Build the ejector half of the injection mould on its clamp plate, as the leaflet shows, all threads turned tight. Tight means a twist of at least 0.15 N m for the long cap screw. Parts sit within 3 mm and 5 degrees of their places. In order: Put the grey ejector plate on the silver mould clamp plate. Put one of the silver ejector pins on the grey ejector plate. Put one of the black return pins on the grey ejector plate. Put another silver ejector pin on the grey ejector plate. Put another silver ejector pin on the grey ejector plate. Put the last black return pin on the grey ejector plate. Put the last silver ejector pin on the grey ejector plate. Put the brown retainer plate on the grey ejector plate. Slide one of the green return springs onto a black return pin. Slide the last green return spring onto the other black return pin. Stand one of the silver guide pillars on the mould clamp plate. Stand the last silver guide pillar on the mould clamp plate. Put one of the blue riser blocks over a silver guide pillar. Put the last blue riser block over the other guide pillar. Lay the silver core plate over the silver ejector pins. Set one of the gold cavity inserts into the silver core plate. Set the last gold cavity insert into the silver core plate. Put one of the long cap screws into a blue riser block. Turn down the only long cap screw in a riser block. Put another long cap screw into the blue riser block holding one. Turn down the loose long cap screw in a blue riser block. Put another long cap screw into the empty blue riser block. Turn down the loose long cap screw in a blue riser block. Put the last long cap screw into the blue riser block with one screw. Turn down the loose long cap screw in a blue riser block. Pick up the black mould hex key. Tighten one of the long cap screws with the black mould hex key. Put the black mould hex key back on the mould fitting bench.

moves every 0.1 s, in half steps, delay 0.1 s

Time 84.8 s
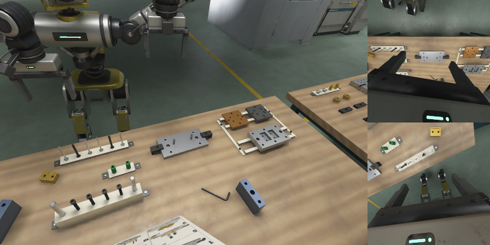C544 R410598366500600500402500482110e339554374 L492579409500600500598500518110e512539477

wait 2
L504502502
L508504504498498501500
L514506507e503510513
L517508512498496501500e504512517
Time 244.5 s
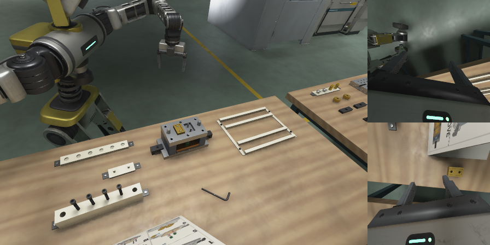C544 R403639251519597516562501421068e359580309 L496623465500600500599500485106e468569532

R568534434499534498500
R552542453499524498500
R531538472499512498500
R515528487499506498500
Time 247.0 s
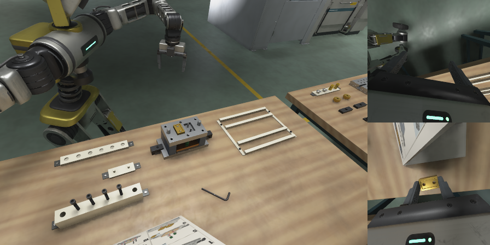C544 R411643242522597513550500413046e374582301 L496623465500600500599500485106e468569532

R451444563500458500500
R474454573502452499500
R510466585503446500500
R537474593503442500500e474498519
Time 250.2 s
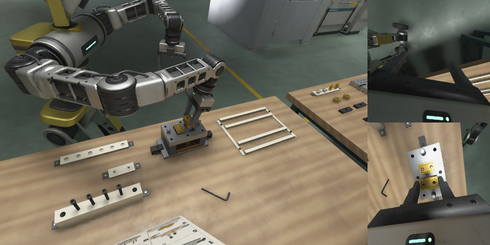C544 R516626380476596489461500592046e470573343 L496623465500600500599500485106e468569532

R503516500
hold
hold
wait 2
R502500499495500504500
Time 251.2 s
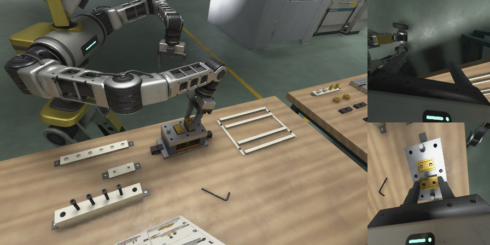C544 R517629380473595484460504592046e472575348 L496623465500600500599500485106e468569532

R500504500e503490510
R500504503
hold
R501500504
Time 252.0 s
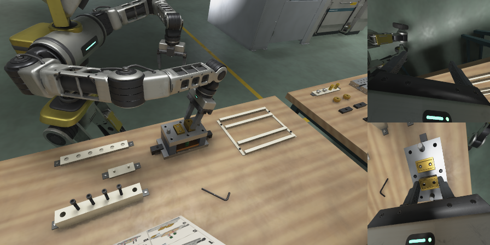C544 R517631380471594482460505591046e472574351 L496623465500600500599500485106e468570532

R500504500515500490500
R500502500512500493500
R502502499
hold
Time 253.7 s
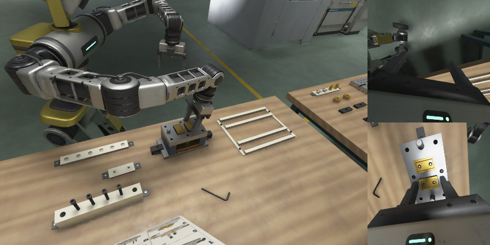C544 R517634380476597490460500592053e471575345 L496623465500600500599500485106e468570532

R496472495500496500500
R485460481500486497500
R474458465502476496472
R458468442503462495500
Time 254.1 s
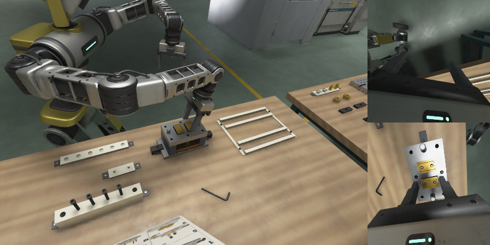C544 R515627377478597488454500589038e468571339 L496623465500600500599500485106e468570532

R445480426505450493500
R435490417508442494500
R431496412508438494500
R429500410509436495500
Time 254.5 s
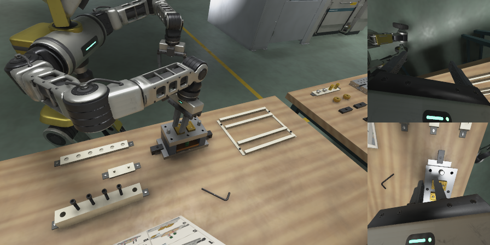C544 R503624362488598487424500565025e453569318 L496623465500600500599500485106e468570532

R429500410507436496500
R429498410509438498500
R429498413509438498500e380512435
R429500413510438500500
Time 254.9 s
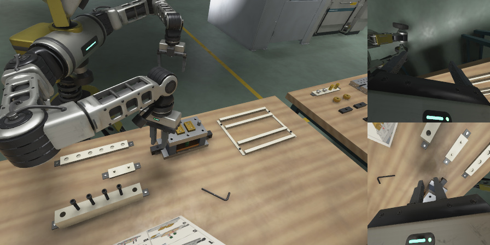C544 R488623343498599490403500525025e429572302 L496623465500600500599500485106e468570532

R429500413511438501500
R432504416510440502500
R435510424508444504500
R448522439505454503500
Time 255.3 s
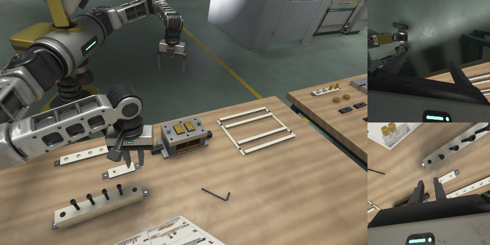C544 R473624325501600497402500480025e405578296 L496623465500600500599500485106e468570532

R463532458504468502500
R481534477501482502500
R492526491501492502500
R497514497
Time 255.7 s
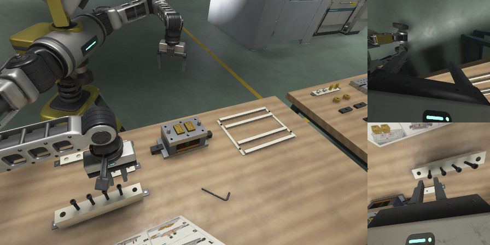C544 R466630317500600500408500461025e397580296 L496623465500600500599500485106e468570532

hold
hold
hold
hold
R502514499
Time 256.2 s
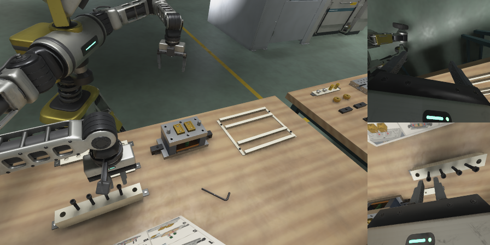C544 R465631317500600500408500460025e397581296 L496623465500600500599500485106e468569532

R502526499
R500528500
R500522500
R500514500
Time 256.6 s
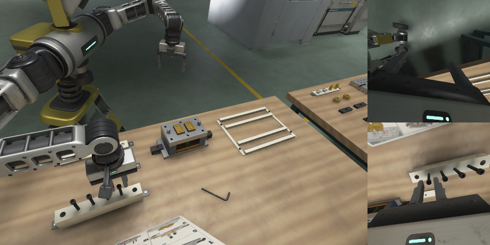C544 R466636317500600500408500460025e397581296 L496623465500600500599500485106e468569532

R500506500500500500475
hold
hold
hold
R500496500
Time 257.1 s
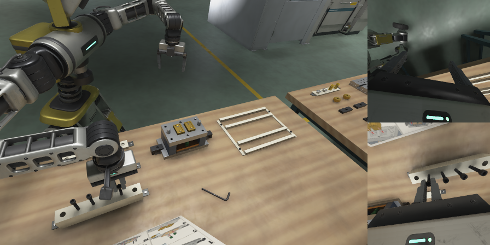C544 R466637317500600500408500460012e397581296 L496623465500600500599500485106e468569532

R500482500
R500464500
R500442500
R501426502
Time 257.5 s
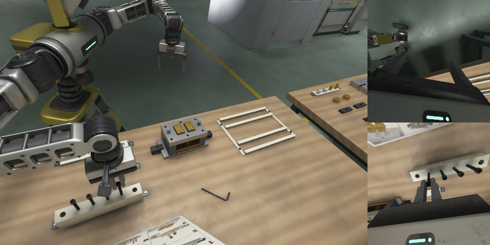C544 R465630317500600500408500460012e397580296 L496623465500600500599500485106e468569532

R512424511500494500500
R526434525500484500500
R551450546498470501500
R570464564500458500500e595464512
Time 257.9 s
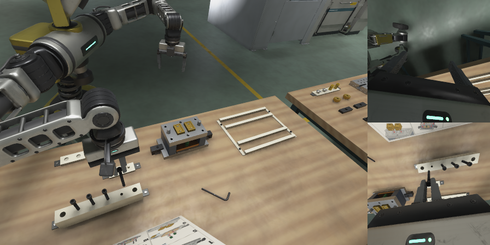C544 R469617320500600500412500453012e401578296 L496623465500600500599500485106e468569532

R583476577500452500500
R588482583499448498500
R591486586500446500500
R591486586502446499500
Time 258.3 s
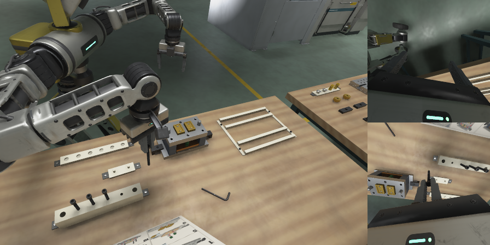C544 R490611339499600499438499421012e430570303 L496623465500600500599500485106e468569532

R591486586502446499500
R591486586500446497500
R591484586500446497500e590478579
R591486583500446500500
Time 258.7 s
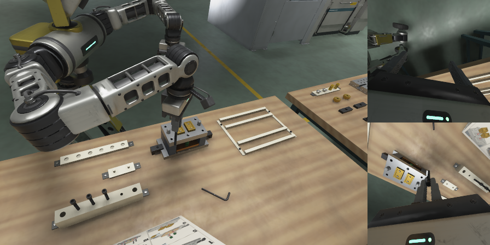C544 R507609355500600500469500405012e446567313 L496623465500600500599500485106e468569532

R589488580500448500500
R583494577500450497500
R569508562500458497500
R552524545500470497500
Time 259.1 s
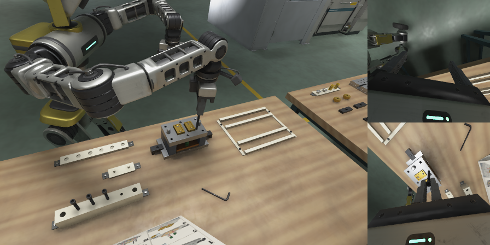C544 R525607372499600500506500400012e463564333 L496623465500600500599500485106e468569532

R530532524500484497500
R513528510499492498500
R506516501
R502506499
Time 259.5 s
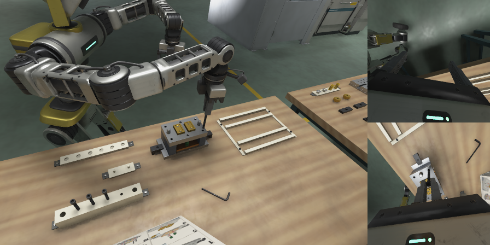C544 R531612377500600500518500402012e468567342 L496623465500600500599500485106e468569532

hold
hold
hold
R500504500
R500508500
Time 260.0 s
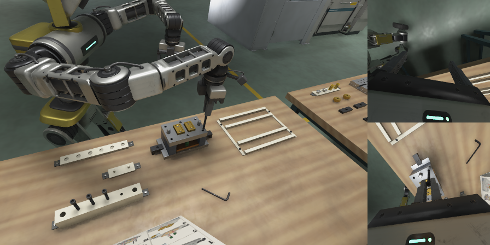C544 R531613377500600499518499402012e468567342 L496623465500600500599500485106e468569532

R500512500
R500512500
R500510500
R500506500
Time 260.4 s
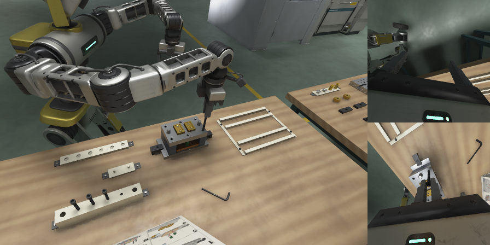C544 R531615377500600499518499402012e469569341 L496623465500600500599500485106e468569532

hold
R500502500
hold
hold
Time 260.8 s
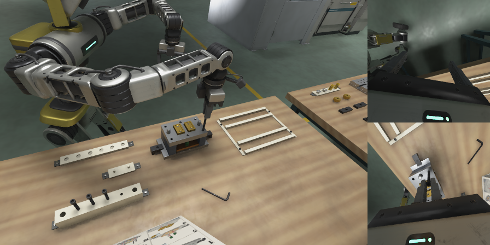C544 R531616377500600499518499402012e469569341 L496623465500600500599500485106e468569532

hold
R500510500
R500522500
R500538500
R500548500
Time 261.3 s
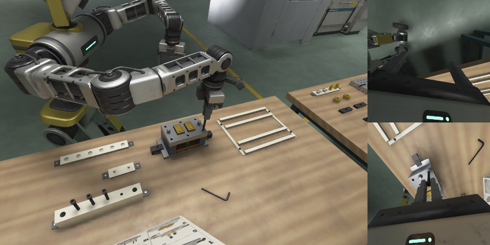C544 R531618377500600500518500402012e469570341 L496623465500600500599500485106e468569532

R500552500
R500552500
R500544500
R500536500
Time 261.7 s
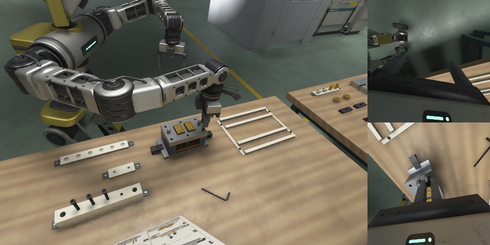C544 R531630377500600499518499402012e469576340 L496623465500600500599500485106e468569532

R500524500
R500516500
hold
hold
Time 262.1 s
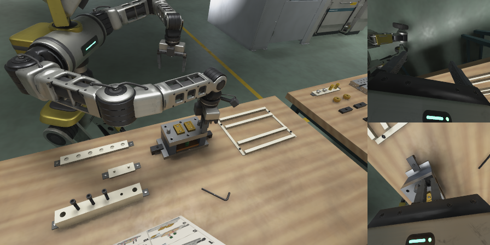C544 R531635377500600499518499402012e469578340 L496623465500600500599500485106e468569532

hold
R501500502502550499500
R501500502502600499500
R501500502502620499500
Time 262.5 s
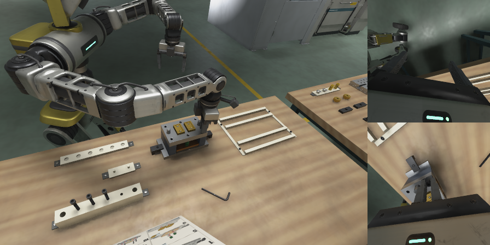C544 R531635377500600500504500400012e469578340 L496623465500600500599500485106e468569532

R501500502500622500500e498492501
R501500502502622499500
R501500502502622499500
R501500502502622499500
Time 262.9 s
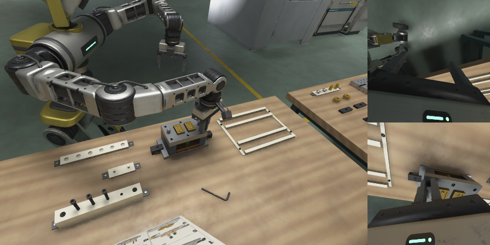C544 R531635377500600500418500442012e469577340 L496623465500600500599500485106e468570532

R501500502502622499500
R501500502502622499500
R501500502502624499500
R503500500502624499500
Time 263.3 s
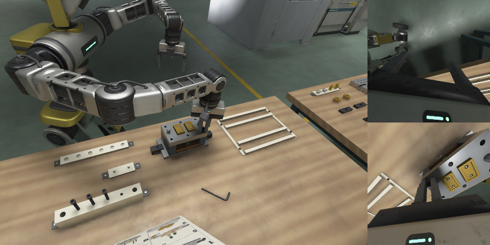C544 R531635377500600500404500528012e469577340 L496622465500600500599500485106e468570532

R503500500500622500500
R503500500500622500500
R503500500500624500500e498488501
R503500500500624497500
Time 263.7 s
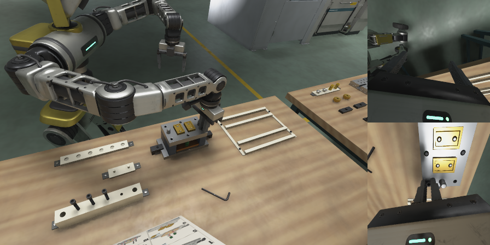C544 R530635377499600500462500593012e469576340 L496622465500600500599500485106e468570532

R503500500499622498500
R503500500500622500500
R503500500500622500500
R503500500500622500500
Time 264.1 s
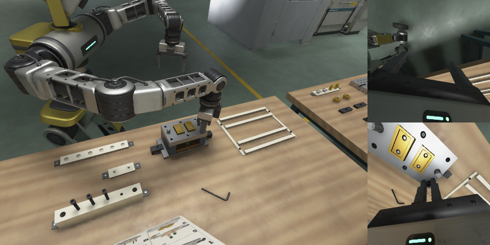C544 R530635377499600500549500587012e469575340 L496623465500600500599500485106e468569532

R503500500499624498500
R503500500499624498500
R503498500500622500500
R503498500502622499500
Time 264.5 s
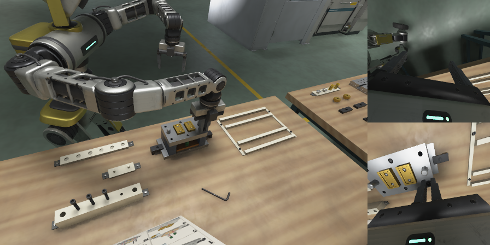C544 R531635377499600500599501516012e469574341 L496623465500600500599500485106e468569532

R503498500502614499510
R503498500500574500507
R500500500500520500500
R499500498500454500500
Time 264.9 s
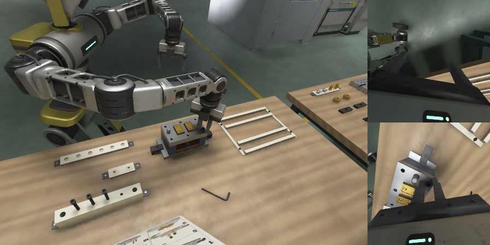C544 R531635377500600500589500454019e469573341 L496623465500600500599500485106e468569532

R499500498500404500500
R500500500500382500500
R500502500500378500500
R500502500500378500500
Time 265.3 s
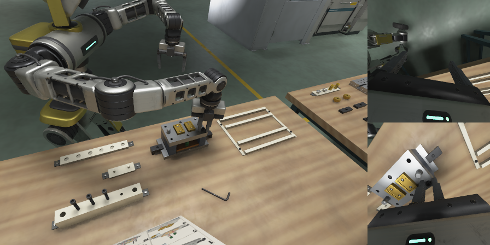C544 R531635377500600500600500507019e469574340 L496623465500600500599500485106e468569532

R500500500500378500500e501500502
R500500500499378498500
R500500500499376498500
R500500500500376500500
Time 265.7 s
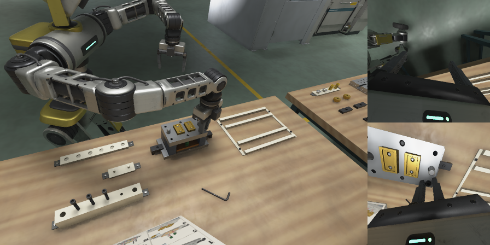C544 R531635377500600500557500582019e469575340 L496623465500600500599500485106e468569532

R500500500501378502500
R500500500500378500500
R500500500500378500500
R500500500500378500500
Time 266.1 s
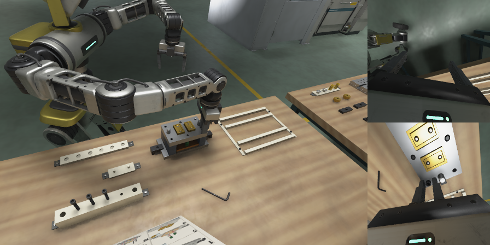C544 R531635377500600500460500592019e469576340 L496623465500600500599500485106e468569532

R500500500500378500500
R500500500500376500500
R500500500500376500500
R500500500500378500500
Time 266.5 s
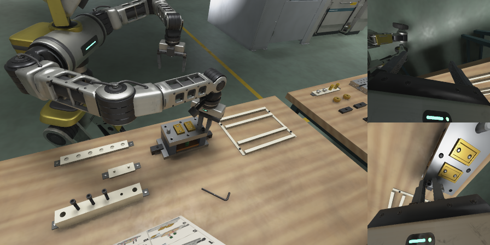C544 R531635377500600500407500536019e469577340 L496623465500600500599500485106e468569532

R500500500500378500500
R500500500500378500500
R500500500500378500500
R500500500500378500500
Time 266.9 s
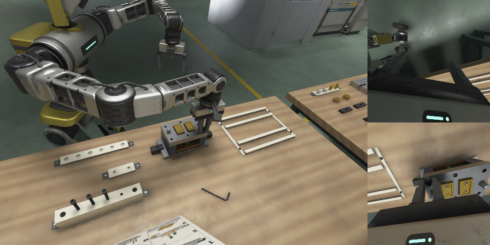C544 R531635377500600500413500450019e469578340 L496623465500600500599500485106e468569532

R500500500500376500500e501496502
R500500500500376500500
R500500500500386500481
R500500500500428500500
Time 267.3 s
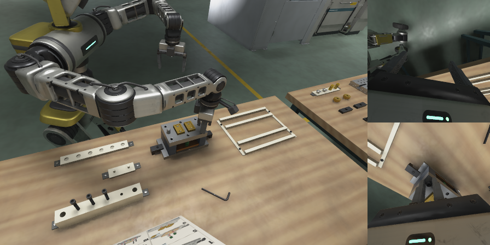C544 R531635377500600501486501401019e469578340 L496623465500600500599500485106e468569532

R500500500500472500500
hold
hold
hold
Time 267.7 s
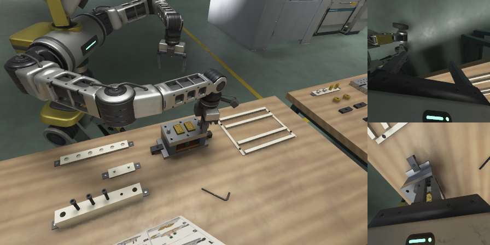C544 R531635377500600501518501402012e469578340 L496623465500600500599500485106e468569532

R500500500500550500500
R500500500500600500500
R500500500500622500500
R500500500500622500500
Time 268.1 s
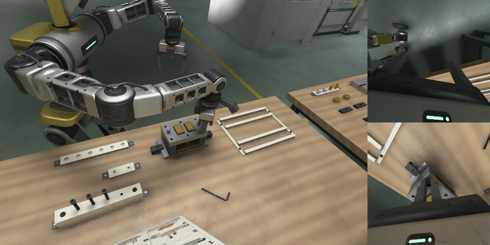C544 R531635377500600500461500408012e469578339 L496623465500600500599500485106e468569532

R501500502500622500500
R501500502500622500500
R501500502500622500500
R501500502500624500500e498490501
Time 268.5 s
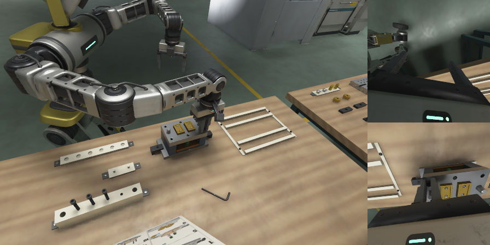C544 R531635377500600500404500472012e469578340 L496623465500600500599500485106e468569532

R501500502500624500500
R501500502500622500500
R503500503502622499500
R503500503502622499500
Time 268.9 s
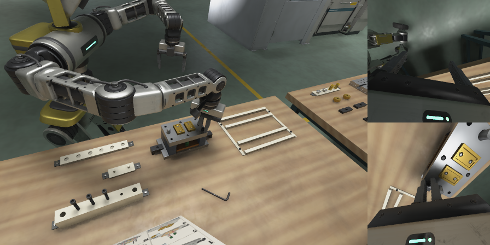C544 R530635377500600500419500558012e469576340 L496622465500600500599500485106e468569532

R504500502502622499500
R504500502500622500500
R504500502500624500500
R503500500500624497500
